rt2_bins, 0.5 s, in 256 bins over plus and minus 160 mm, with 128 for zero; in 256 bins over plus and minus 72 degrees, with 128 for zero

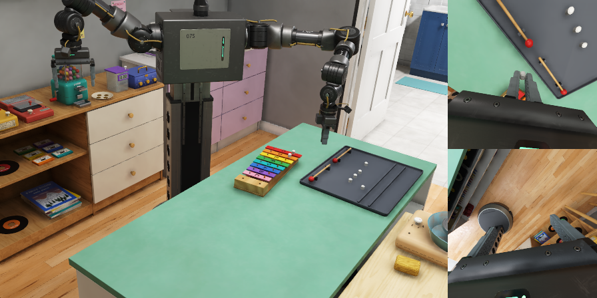R 350 -528 1147, 0 0 -100, 0 -100 0, 110. L 461 426 889, 1 1 -100, 96 -29 0, 13. Base. Camera 1994 -529 1688, -85 29 -44, 30 95 5

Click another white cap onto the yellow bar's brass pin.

0 128 128 128 128 128 128 0 134 21 127 129 128 83 255 128 128 128
